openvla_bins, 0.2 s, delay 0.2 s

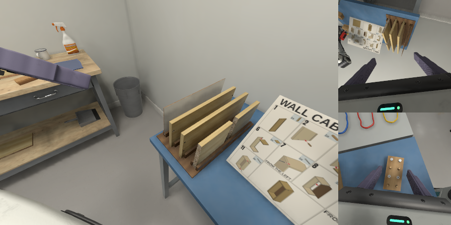R 542 466 145, 11 96 24, -97 16 -17, 84. L -187 -64 277, 78 18 60, -58 -14 80, 128. Base. Camera 502, 0 -74 -68

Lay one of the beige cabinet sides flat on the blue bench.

120 107 101 128 128 128 166 128 128 128 128 128 128 255 128 128 128
